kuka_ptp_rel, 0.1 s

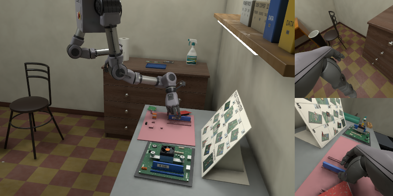R joints 3 0 75 -38 -82 135, 411 -388 51, 32 -11 -94, -50 -86 -7, 21, tips 14 29 124, 22 65 125, 5 64 125, -11 40 66, -27 38 59. L joints -29 -2 123 -27 -100 139, 219 359 139, 39 3 -92, 69 -67 27, 96, tips 15 12 123, 26 -105 124, 5 -106 125, -16 -106 122, -40 -102 103. Torso joints 618. Base. Camera -296 -1589 713, 36 85 -38, 93 -37 4

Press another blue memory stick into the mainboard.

R: PTP_REL {A1 0.22, A2 0.02, A3 -0.64, A4 -0.02, A5 0.34, A6 0.26}
R: GRIP(20.6)
